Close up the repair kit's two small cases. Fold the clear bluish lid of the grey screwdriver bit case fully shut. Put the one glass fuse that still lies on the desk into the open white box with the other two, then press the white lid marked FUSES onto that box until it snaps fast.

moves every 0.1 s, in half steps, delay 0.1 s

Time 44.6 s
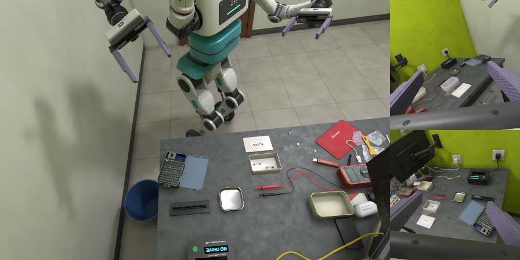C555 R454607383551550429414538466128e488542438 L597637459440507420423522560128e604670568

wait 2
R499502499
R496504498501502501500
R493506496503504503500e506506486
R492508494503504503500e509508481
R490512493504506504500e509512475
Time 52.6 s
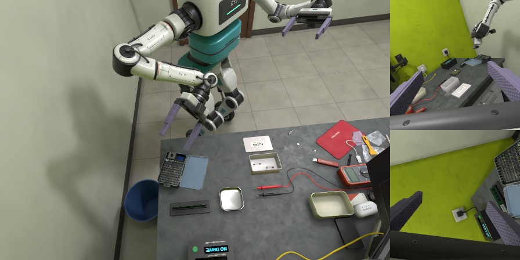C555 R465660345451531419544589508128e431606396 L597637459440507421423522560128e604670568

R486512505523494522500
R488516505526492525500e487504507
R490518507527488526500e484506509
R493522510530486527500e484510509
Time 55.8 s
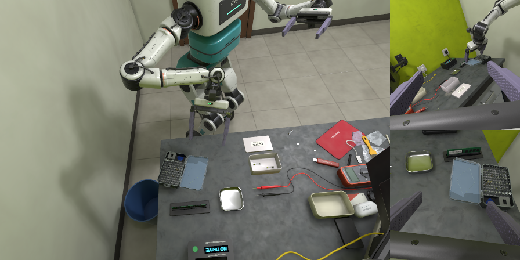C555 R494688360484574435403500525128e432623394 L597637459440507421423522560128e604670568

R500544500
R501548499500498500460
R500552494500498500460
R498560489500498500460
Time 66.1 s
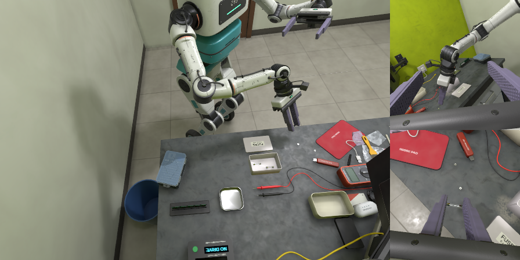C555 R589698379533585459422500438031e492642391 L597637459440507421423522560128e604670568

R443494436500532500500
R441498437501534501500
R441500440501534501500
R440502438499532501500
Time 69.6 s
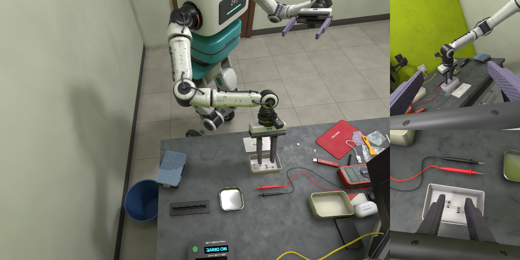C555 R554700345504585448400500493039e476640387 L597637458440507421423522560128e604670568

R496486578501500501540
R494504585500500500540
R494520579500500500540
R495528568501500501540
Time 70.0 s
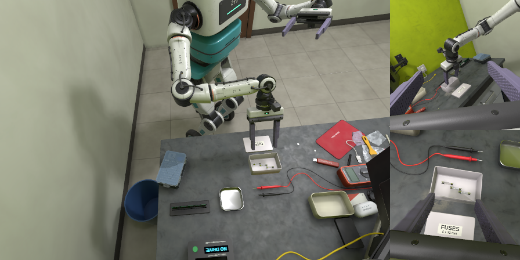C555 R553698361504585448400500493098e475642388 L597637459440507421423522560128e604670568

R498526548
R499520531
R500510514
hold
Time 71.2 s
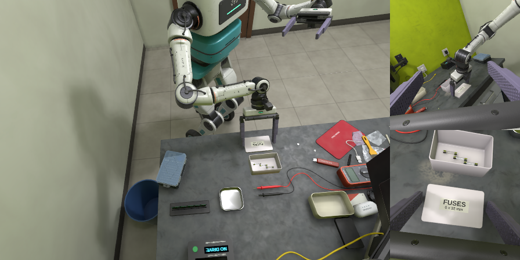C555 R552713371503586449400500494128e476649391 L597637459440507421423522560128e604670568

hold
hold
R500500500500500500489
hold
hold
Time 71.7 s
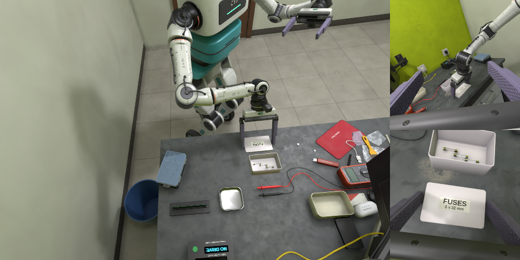C555 R552715371503586449400500494126e476649391 L597637459440507421423522560128e604670568

hold
hold
R500500500500498500493
hold
R500500500500500500504
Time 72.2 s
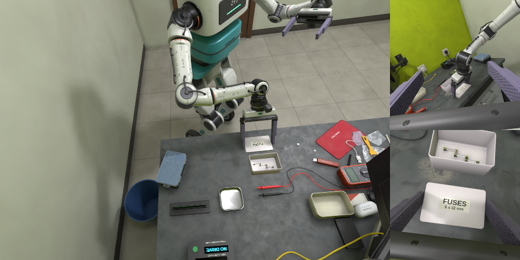C555 R552715371504586449400500493122e476649391 L597637459440507421423522560128e604670568

hold
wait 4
R500482500
R500464500
R500444497
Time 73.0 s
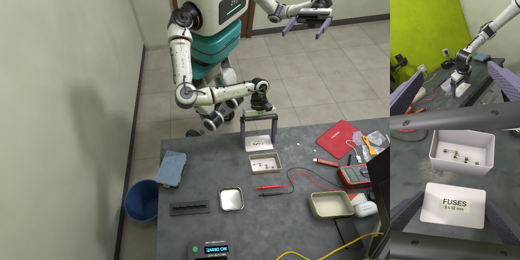C555 R552711371504586449400500493122e476647390 L597637459440507421423522560128e604670568

R500434492
R501444469
R503462445
R505484432
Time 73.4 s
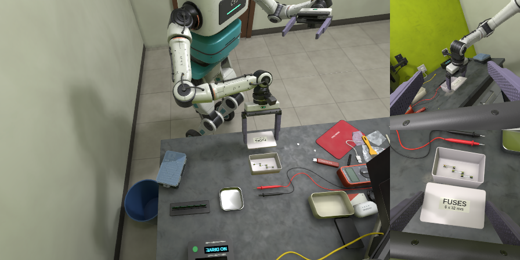C555 R552699364503586449400500493122e476642388 L597637459440507421423522560128e604670568

R504500434
R502504449
R503504468
R502502485
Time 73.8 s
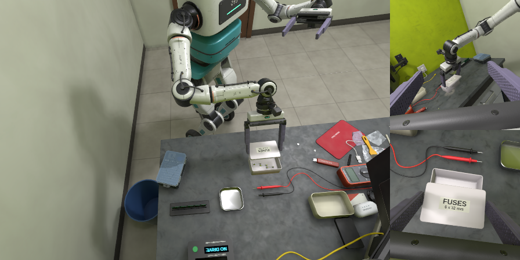C555 R553699353503586449400500493122e476641388 L597637458440507420423522560128e604670568

hold
hold
hold
R503502483494500503500
R507502466490500507500
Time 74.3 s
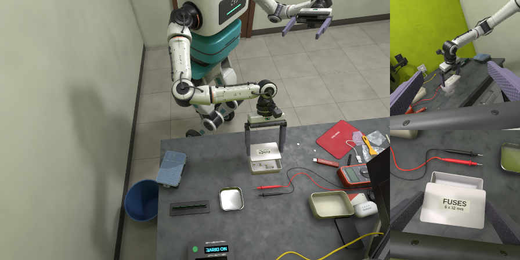C555 R553700352503585448400500493122e477641388 L597637459440507421423522560128e604670568

R507504463488500505500
R507508469490500504500
R501510480493500504500
R500510492
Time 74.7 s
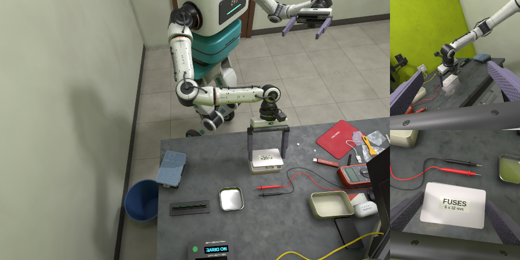C555 R555701344500581442400495493122e480642388 L597637458440507420423522560128e604670568

R496508496501500499500
R495506494503500497500
R495506494507500496500
R497506497509500495500
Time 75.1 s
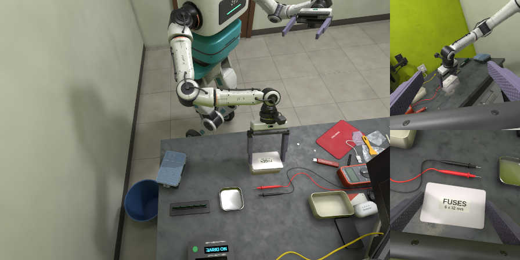C555 R554703343500582443400496493122e479642388 L597637459440507421423522560128e604670568

R497506497509500495500
R497510497509500495500
R499512499506500497500
R499516499
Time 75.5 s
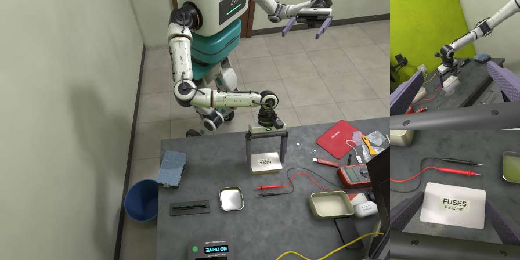C555 R554704343504586449400500493122e477642388 L597637459440507420423522560128e604670568

R500522500
R500528500
hold
hold
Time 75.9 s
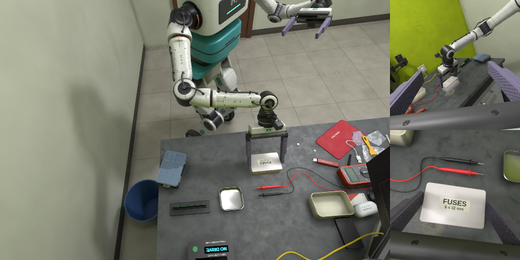C555 R554704343504585448400500493122e477642388 L597637459440507420423522560128e604669568

hold
R500514500
R501504501500500500510
R501500501
hold
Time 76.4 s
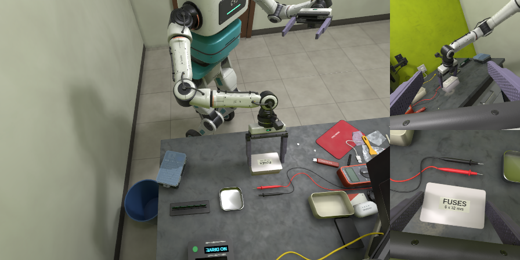C555 R554704343503585447400500493122e477642388 L597637458440507421423522560128e604670568

hold
hold
hold
R500496500
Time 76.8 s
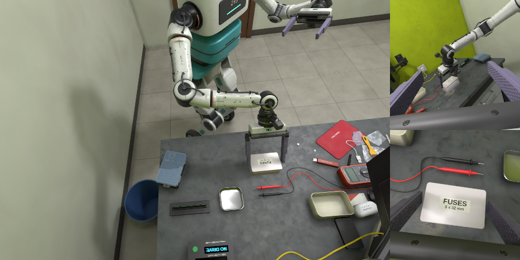C555 R554704343504585448400500493128e477642388 L597637459440507421423522560128e604670568

R500482503
R498464507
R489446518e486476491
R481436529501500501500e476470489
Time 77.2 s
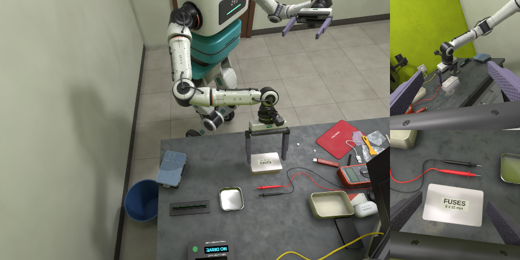C555 R553697345504585447400500493128e475639387 L597637458440507421423522560128e604670568

R470434539503500500500
R464436547
R466444545504500502500
R472454537
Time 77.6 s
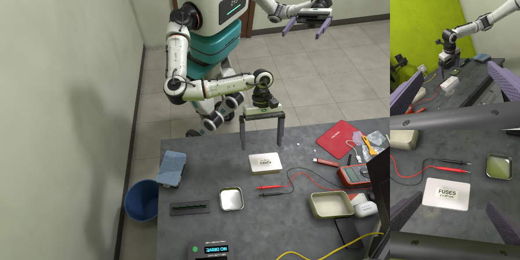C555 R546683354504586449400500493128e469634385 L597637459440507421423522560128e604670568

R481470526
R487482515
R493492507
hold
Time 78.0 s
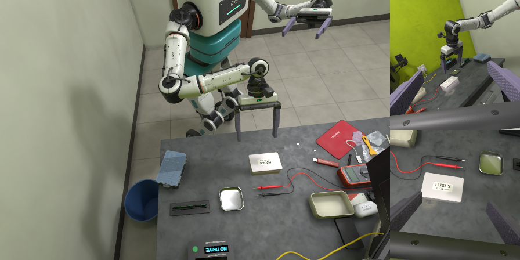C555 R543678358504586449400500493128e466632385 L597637459440507421423522560128e604670568

R500500500
hold
hold
hold
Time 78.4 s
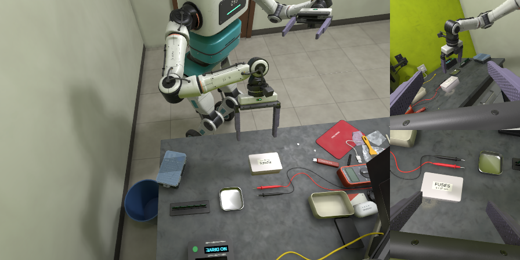C555 R543678358503586449400500493128e467632385 L597637459440507421423522560128e604670568

hold
hold
hold
hold
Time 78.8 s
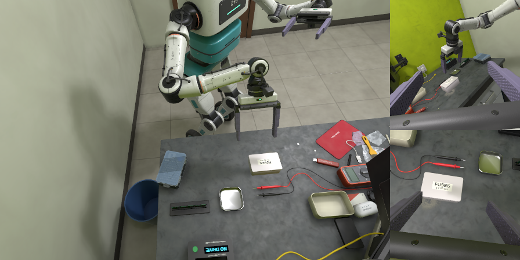C555 R543678358503586449400500493128e467632385 L597637459440507421423522560128e604670568

done
